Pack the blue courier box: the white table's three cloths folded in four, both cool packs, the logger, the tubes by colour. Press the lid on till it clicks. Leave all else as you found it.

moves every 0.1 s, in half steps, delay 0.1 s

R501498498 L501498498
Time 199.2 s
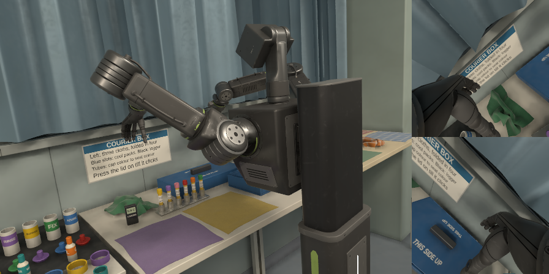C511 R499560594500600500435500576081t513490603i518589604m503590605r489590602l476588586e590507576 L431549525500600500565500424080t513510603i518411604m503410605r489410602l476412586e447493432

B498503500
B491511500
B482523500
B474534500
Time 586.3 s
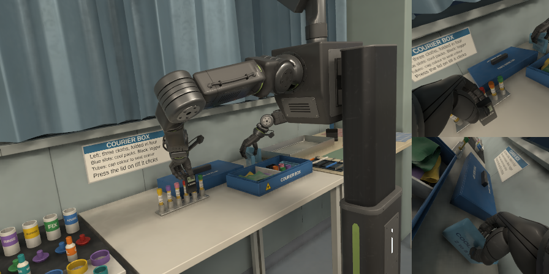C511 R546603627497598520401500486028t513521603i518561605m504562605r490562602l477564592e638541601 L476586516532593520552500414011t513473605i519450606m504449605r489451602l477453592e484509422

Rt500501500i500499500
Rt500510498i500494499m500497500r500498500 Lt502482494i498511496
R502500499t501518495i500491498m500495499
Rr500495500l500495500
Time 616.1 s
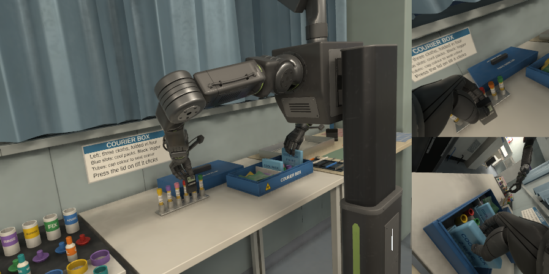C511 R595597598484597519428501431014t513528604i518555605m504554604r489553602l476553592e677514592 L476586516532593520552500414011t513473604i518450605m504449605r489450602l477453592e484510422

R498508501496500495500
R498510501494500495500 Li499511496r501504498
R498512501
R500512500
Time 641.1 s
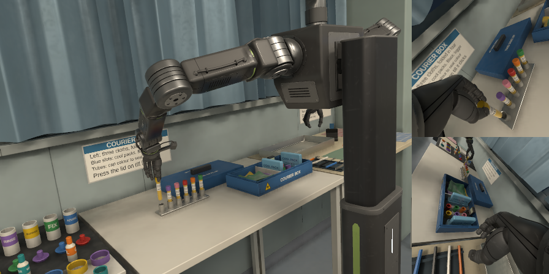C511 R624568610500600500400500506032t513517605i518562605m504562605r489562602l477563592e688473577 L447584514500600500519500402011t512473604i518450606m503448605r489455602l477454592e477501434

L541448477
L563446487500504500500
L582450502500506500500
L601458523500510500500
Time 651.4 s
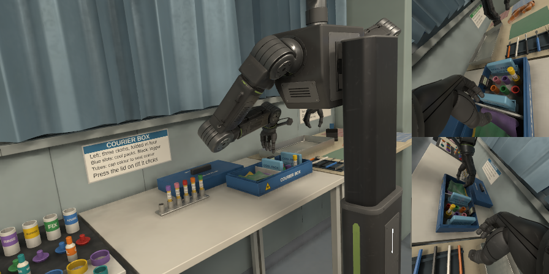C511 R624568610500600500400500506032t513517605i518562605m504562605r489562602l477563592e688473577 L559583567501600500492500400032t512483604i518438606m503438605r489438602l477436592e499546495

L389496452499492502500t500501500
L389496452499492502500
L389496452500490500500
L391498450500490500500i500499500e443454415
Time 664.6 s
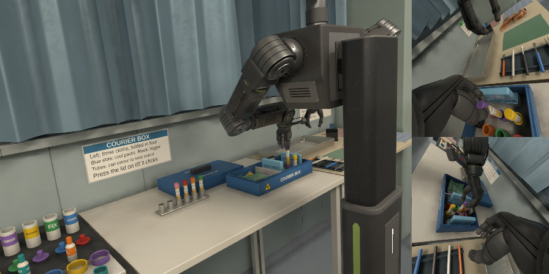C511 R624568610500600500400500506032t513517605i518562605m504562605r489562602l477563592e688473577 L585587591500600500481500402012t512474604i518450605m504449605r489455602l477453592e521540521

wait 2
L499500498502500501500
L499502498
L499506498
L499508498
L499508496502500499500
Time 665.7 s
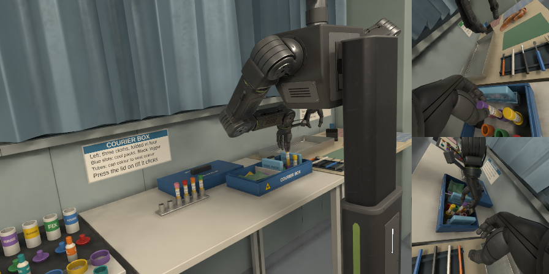C511 R624568610500600500400500506032t513517605i518562605m504562605r489562602l477563592e688473577 L585590591500600501481501402012t512474604i518450605m504449605r489455602l477453592e521541520

L499512498e512516490
L501512498e515520487
L499512496e513518488
L499512496
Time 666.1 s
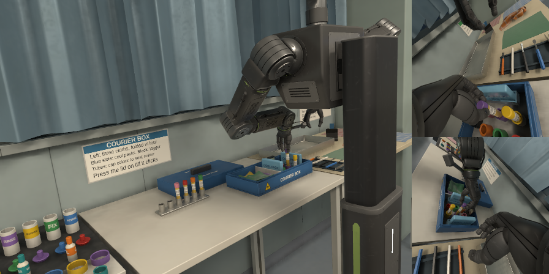C511 R624569610500600500400500506032t513517605i518562605m504562605r489562602l477563592e688473577 L585592591500600501481501402012t512474604i518450605m504449605r489455602l477453592e523544519

L499514496
L499514498
L501514498
L501514498
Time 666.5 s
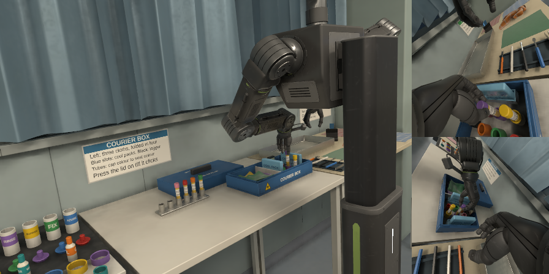C511 R624568610500600500400500506032t513517605i518562605m504562605r489562602l477563592e688473577 L585594591500600501481501402012t512474604i518450605m504449605r489455602l477453592e523545518

L501514496t501492498i500503499
L499512496
L499510498
L499506498
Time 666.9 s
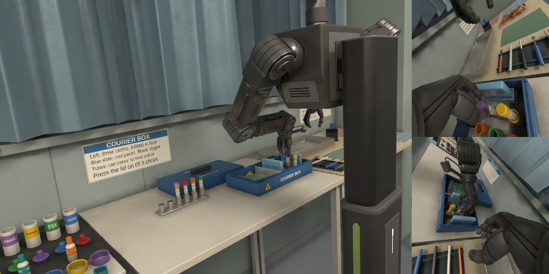C511 R624569610500600500400500506032t513517605i518562605m504562605r489562602l477563592e688473577 L585596591500600501481501402012t513474604i518450605m504449605r489455602l477453592e524546517

hold
hold
hold
Lt500495499i500502500m500503499
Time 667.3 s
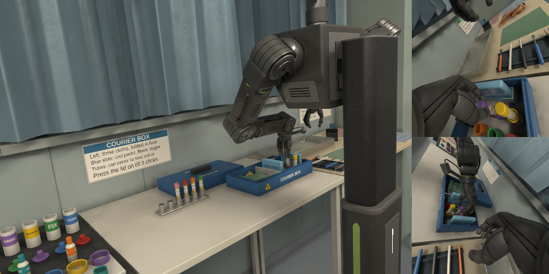C511 R624569610500600500400500506032t513517605i518562605m504562605r489562602l477563592e688473577 L585597591500600501481501402012t513474604i518450605m504449605r489455602l477453592e524546517

Lt500499500i500501500m500501500
Lt500501500i500499500m500499500r500499500l500499500
Lt500501500i500498500m500498500r500498500l500498500
Lt500502500i500498500m500498500r500497500l500497500
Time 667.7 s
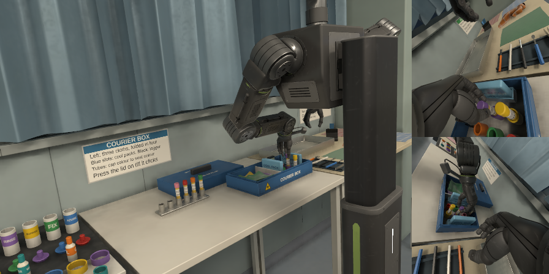C511 R624568610500600500400500506032t513517605i518562605m504562605r489562602l477563592e688473577 L585597591500600501481501402015t513476604i518449605m504447606r489454602l478452592e524546517

Lt500502500i500497500m500497500r500497500l500497500
Lt500503500i500495500m500496500r500495500l500495500
Lt500502500i500495500r500492500l500493500
Lr500492500l500493500
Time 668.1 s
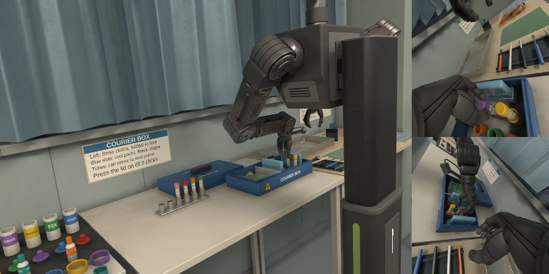C511 R624568610500600500400500506032t513517605i518562605m504562605r489562602l477563592e688473577 L585597591500600501481501402022t513478604i518444605m504443606r489448602l478446592e524546517

Ll499494500
L499494496
L499482496
L496466495t500501500i500499500m500499500r500499500l500499500
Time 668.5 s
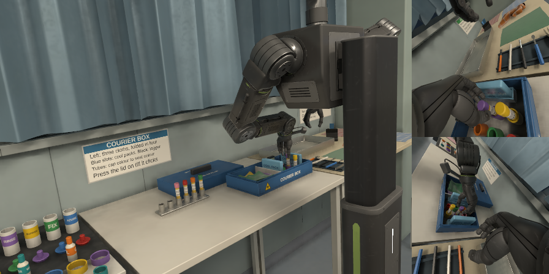C511 R624569610500600500400500506032t513517605i518562605m504562605r489562602l477563592e688473577 L585596591500600501481501402023t513479604i518443605m504443606r489442602l477441592e524546517

L489448491500498500500l500499500
L474436485498496501500t500502500i500498500m500498500r500497500l500498500
L449440472498494501500l500498500
L427450460498492501500t500502501i500498500m500498500l500498500e429486474
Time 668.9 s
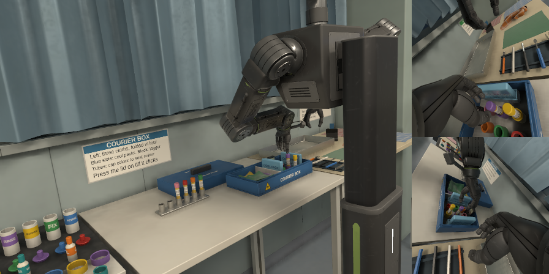C511 R624569610500600500400500506032t513517605i518562605m504562605r489562602l477563592e688473577 L582588589500600501483501402027t513480604i518441605m504441606r489440602l477439592e520544517

L412466452498490501500t500502501
L405478448498490501500t500502500m500498500r500499500l500498500
L404486446498490501500l500499500
L402490446500490500500i500499500l500499500
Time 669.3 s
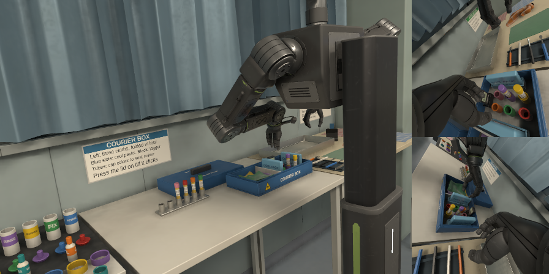C511 R624568610500600500400500506032t513517605i518562605m504562605r489562602l477563592e688473577 L568584582500600500488500401031t513482605i518439606m504439606r489439602l477437592e507543509

L400492447500490500500r501499500
L398494446500490500500t500501500l500499500e426482429
L395494444498490501500r500499500
L395494444500490500500i499499500m500499500l500499500
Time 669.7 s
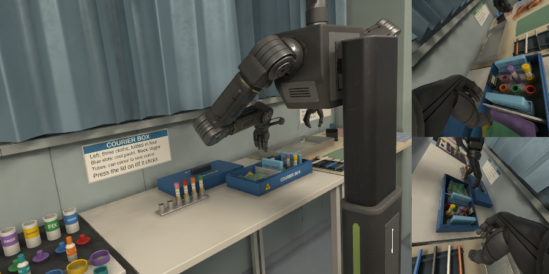C511 R624568610500600500400500506032t513517605i518562605m504562605r489562602l477563592e688473577 L553583574500600501493501400032t513483605i518439606m504438606r490438602l477436592e496541498

L395496444500490500500
L395496444500492500500i500499500
L395498444498492501500
L395498444498492501500
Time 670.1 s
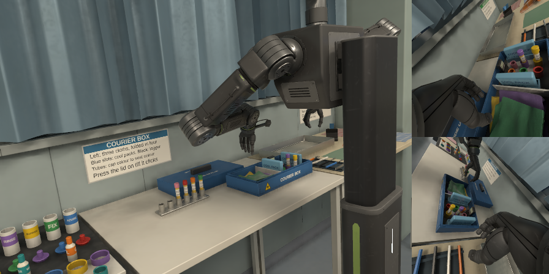C511 R624568610500600500400500506032t513517605i518562605m504562605r489562602l477563592e688473577 L536582566500600501498501400033t513483605i518438606m503437606r489437602l477435592e486537484

L398498446500490500500e455458415
L398498446500490500500
L398498446500490500500
L397500444500490500500
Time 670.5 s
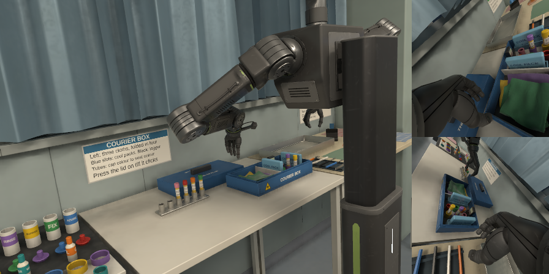C511 R624568610500600500400500506032t513517605i518562605m504562605r489562602l477563592e688473577 L520582557500600500503500400033t513483605i518437606m503437606r489437602l477435592e480530471

L395500444500488500500
L396502442500488500500
L396502442500488500500
L395504442501488502500
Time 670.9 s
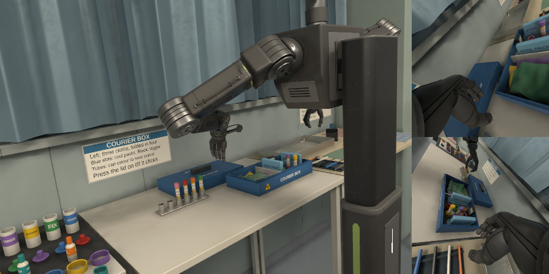C511 R624568610500600500400500506032t513517605i518562605m504562605r489562602l477563592e688473577 L504582549500600500509500400033t513483605i518437606m503437606r489437602l477435592e477524457

L395506442501488502500
L397506444500488500500
L400508445500490500500
L400508445500490500500
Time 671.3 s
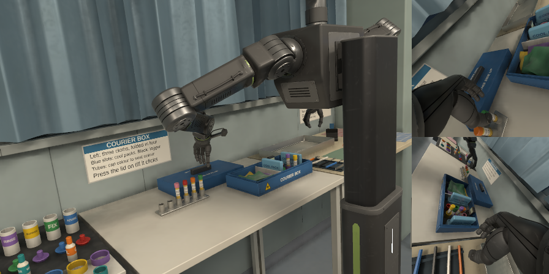C511 R624568610500600500400500506032t513517605i518562605m504562605r489562602l477563592e688473577 L488583540500600500515500401033t513483605i518437606m503437606r489437602l477435592e476517447

L400510447
L403512448500494500500
L404516452
L409524455501496502500
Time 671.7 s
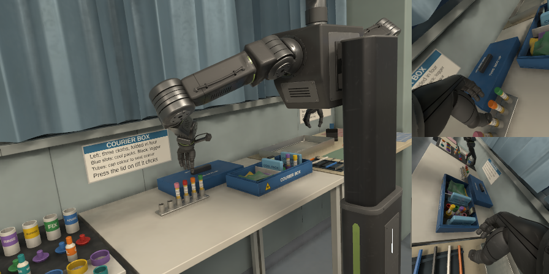C511 R624568610500600500400500506032t513517605i518562605m504562605r489562602l477563592e688473577 L473585533500600500518500402033t513483605i518437606m503437606r489437602l477435592e476512441

L421540461e499492496
L441552470e498502507
L464556479
L482548489
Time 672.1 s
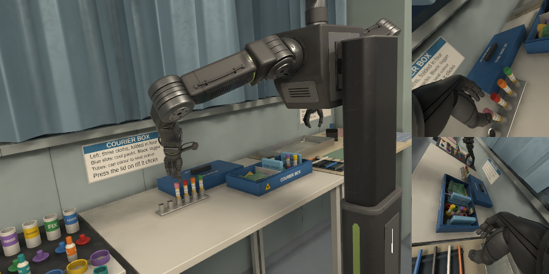C511 R624568610500600500400500506032t513517605i518562605m504562605r489562602l477563592e688473577 L462592528500600501519501402033t513483605i518437606m503437606r489437602l477435592e476511441

L494532495
L499516498500500500500
hold
L501500498
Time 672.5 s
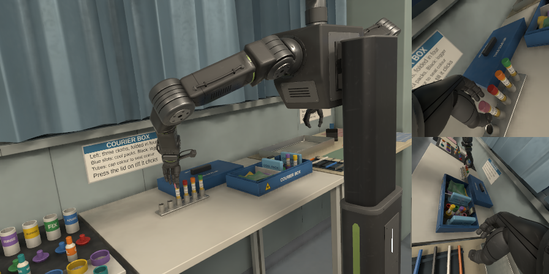C511 R624568610500600500400500506032t513517605i518562605m504562605r489562602l477563592e688473577 L461597527500600500519500402033t513483605i518437606m503437606r489437602l477435592e476513442

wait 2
Lt500496500i500505500m500505500r500504500l500503500
Lt500495500i500506500m500506500r500505500l500504500
Lt500495500i500506500m500506500r500505500l500504500
Lt500495500i500506500m500506500r500505500l500505500
